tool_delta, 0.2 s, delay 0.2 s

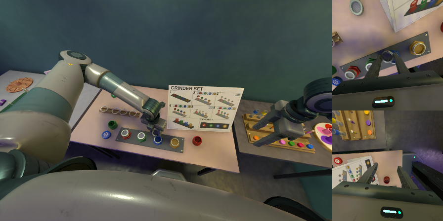R 402 466 190, 0 100 0, -38 0 -93, 74. L -66 646 283, 0 100 1, 91 1 -41, 46. Base. Head 10 55. Camera 1517, 0 82 57, 100 0 0

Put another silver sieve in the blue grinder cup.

R500500500500500500500 L478523509499499500494 B500500500
